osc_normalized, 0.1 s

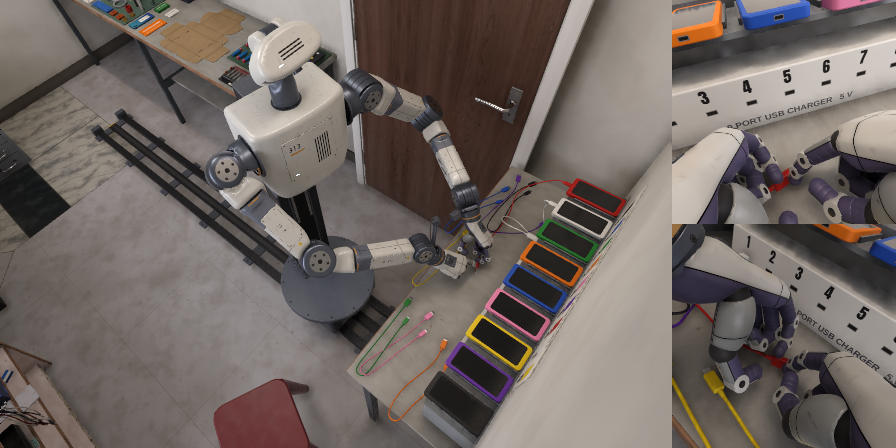R 489 257 792, -16 26 -95, 85 53 0, 0, tips 33 78 94, 29 110 121, 5 40 64, -10 38 58, -22 37 55. L 511 312 800, 12 -44 -89, -96 -27 0, 15, tips 17 -26 106, 17 -68 108, 6 -44 74, -10 -40 66, -22 -39 60. Base. Camera 863 -348 2104, -49 25 -84, 59 80 -10

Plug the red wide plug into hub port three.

[-0.002, 0.000, 0.012, 0.000, 0.000, 0.000, 1.00, 0.000, 0.000, 0.000, 0.000, 0.000, 0.000, 0.000, 0.000, 0.000, 0.000, 0.000, 0.000, 0.000, 0.000, 0.000, 0.019, 0.018, 0.009, 0.015, 0.005, 0.049, 0.67, 0.000, 0.000, 0.000, 0.000, 0.000, 0.000, 0.000, 0.000, 0.000, 0.000, 0.000, 0.000, 0.000, 0.000, 0.000, 0.000, 0.000, 0.000]
